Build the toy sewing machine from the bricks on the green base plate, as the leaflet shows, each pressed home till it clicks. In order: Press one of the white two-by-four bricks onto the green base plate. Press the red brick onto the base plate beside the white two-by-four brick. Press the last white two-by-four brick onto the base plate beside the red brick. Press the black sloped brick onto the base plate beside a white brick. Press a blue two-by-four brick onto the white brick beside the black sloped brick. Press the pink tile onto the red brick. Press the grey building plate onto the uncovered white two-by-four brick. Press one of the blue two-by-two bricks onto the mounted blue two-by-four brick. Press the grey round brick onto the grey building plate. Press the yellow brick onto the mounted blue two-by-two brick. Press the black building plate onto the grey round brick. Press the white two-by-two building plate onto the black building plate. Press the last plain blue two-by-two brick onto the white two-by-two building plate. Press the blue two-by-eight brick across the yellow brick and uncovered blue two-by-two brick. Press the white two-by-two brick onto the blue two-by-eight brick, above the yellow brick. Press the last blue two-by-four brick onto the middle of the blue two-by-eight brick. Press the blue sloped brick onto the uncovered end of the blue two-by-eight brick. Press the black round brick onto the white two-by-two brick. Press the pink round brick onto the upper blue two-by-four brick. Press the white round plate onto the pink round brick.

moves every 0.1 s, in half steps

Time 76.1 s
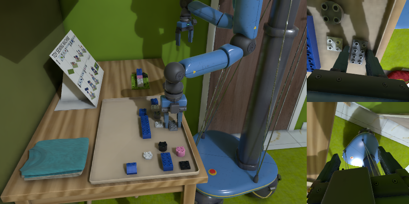C532 R544609598500600499579500562094e614573566 L515644435500600500600500508041e585573471

hold
L500502500500500500460
hold
hold
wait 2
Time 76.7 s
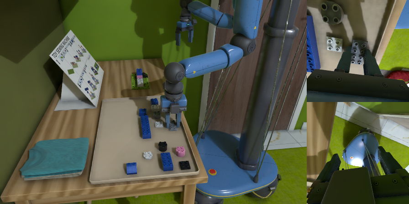C532 R544609598500600499579500562094e614573566 L515644435500600500600500508031e585573471

hold
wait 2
L500484500
L499464502
L494448515
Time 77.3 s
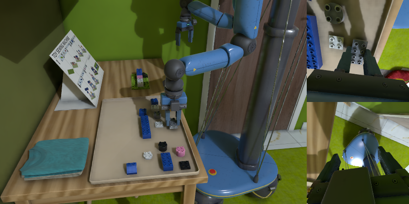C532 R544609598500600499579500562094e614573566 L515640435500600500600500508031e585573471

L488442532
L478456560
L470478585
L463494595
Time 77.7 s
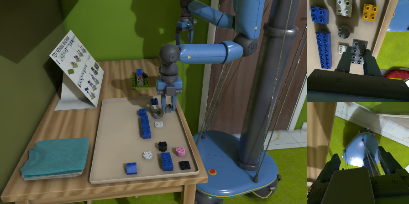C532 R544609598500600499579500562094e614573566 L510630447500600499600500508031e587573470

L462500597
L462502597
L462502597
L464504598
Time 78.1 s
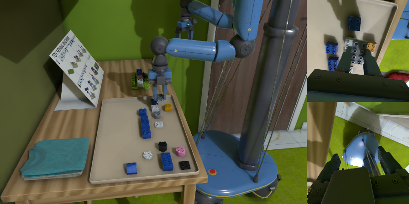C532 R544609598500600499579500562094e614573566 L502630468500600499600500507031e582574467

L461502599
L461502599
L462502597
L462502597
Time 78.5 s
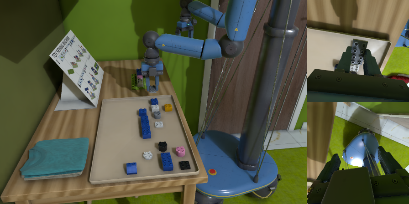C532 R544609598500600499579500562094e614573566 L494630490500600499600500507031e571573469

L461502599
L461502599
L462502597
L464502593
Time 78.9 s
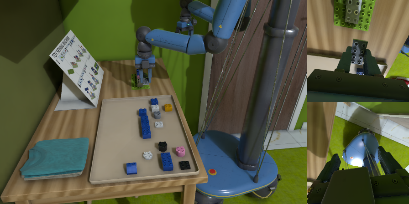C532 R544609598500600499579500562094e614573566 L485630511500600499600500508031e557571477

L466502588
L472504575502498501500
L480508557
L487512536
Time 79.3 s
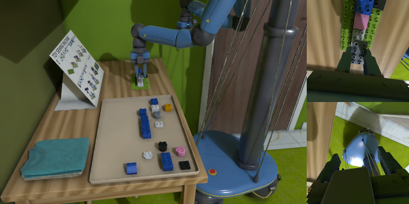C532 R544609598500600499579500562094e614573566 L479631527500600499600500509031e547566486

L492512518
hold
L500504500
hold
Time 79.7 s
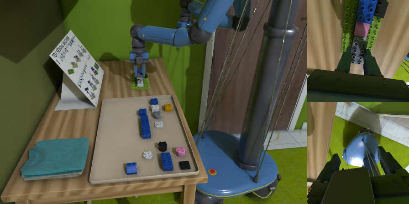C532 R544609598500600499579500562094e614573566 L478632530500600500600500508031e545565487

hold
L500512500
L500522500
L500524500
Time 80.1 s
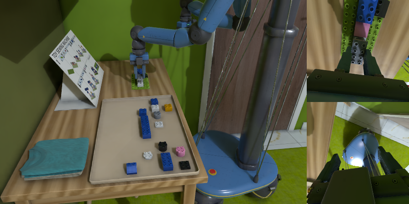C532 R544609598500600499579500562094e614573566 L478634530500600500600500508031e545565487

L500522500
L499516502
L499510502
L499506502
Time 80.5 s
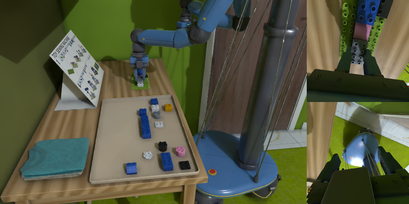C532 R544609598500600499579500562094e614573566 L478637530500600500600500508031e544565488

L499506502
L500506500
L500506500
L501512498
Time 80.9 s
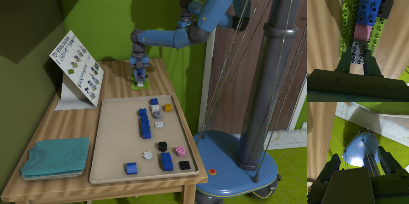C532 R544609598500600499579500562094e614573566 L478638530500600500600500508031e544565488

L501520498
L501528498
L501536498
L501536498
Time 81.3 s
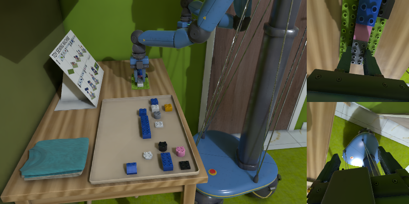C532 R545609598500600499579500562094e614572566 L478639530499600500600501508031e543564488

hold
hold
L501518498
L501506498499500497510
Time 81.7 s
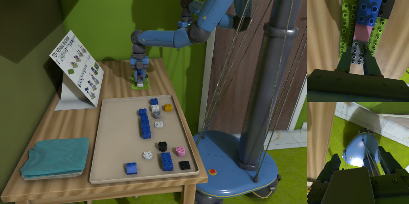C532 R545609598500600499579500562094e614573566 L478639530499600500600501508031e544565488

L501504498
L501504498500500500500
L503504499
hold
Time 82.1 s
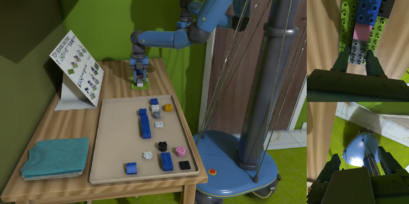C532 R544609598500600499579500562094e614573566 L478639530500600500600500508041e544565488

hold
hold
hold
L500484500
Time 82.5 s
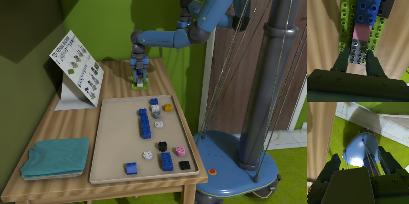C532 R544609598500600499579500562094e614573566 L478639530500600500600500508041e544565488

L502464494
L514462469
L524470441500498500500
L532484416500496500500
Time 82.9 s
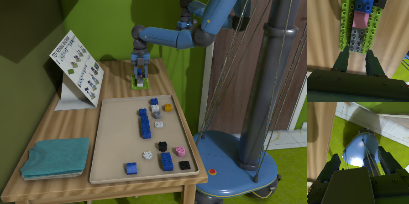C532 R544609598500600499579500562094e614573566 L481631524499600500600501509041e550568483

L536496402500496500500
L539504395498496499500
L539504395498496499500
L538504397498496499500
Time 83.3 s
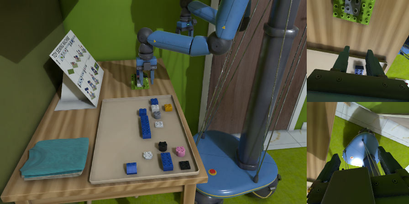C532 R544609598500600499579500562094e614573566 L489630501499600500599501512041e564573472

L536504402498496499500
L530508415500496500500
L525512432500496500500
L517516457498496499500
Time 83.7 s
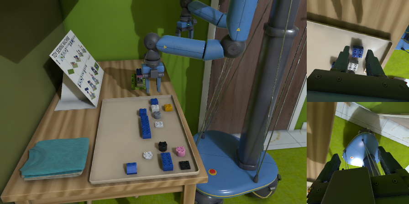C532 R544609598500600499579500562094e614573566 L496631483499600501599500515041e575574467

L509516475498496499500
L502512490
hold
hold
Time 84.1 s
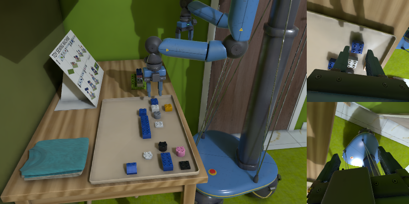C532 R544609598500600499579500562094e614573566 L497633480500600500599500517041e576574467

hold
L499516497
L498530495500498500500
L498538495
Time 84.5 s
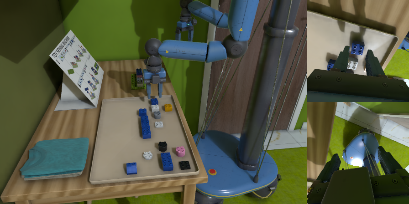C532 R544609598500600499579500562094e614573566 L497636479500600500598500518041e576574467

L499538497
L500530500
L500520500
L500510500
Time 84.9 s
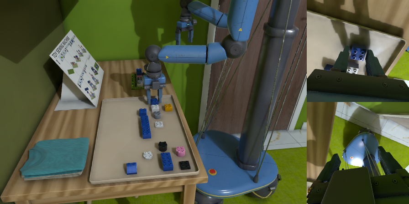C532 R544609598500600499579500562094e614573566 L497642479500600500598500518041e575574467

hold
hold
L500504500500500500460
hold
hold
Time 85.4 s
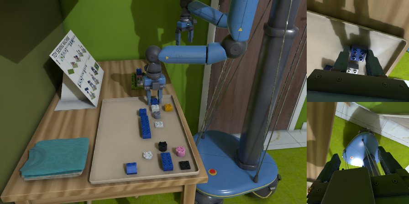C532 R544609598500600499579500562094e614573566 L497643479500600500598500518040e575574467

hold
hold
hold
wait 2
L500484500
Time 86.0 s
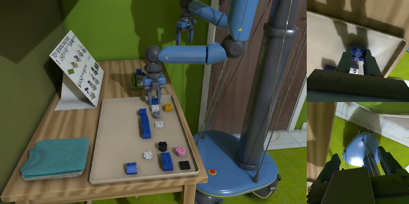C532 R544609598500600499579500562094e614573566 L497642479500600500598500518031e575574467

L498464504
L496448514
L493442532
L484454561500502500500
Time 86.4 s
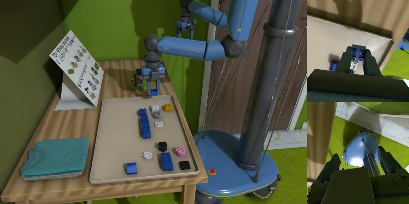C532 R544609598500600499579500562094e614573566 L495631484499600500598501518031e575574467

L476474585500504500500
L474488595501504498500
L473496597501504498500
L474498600
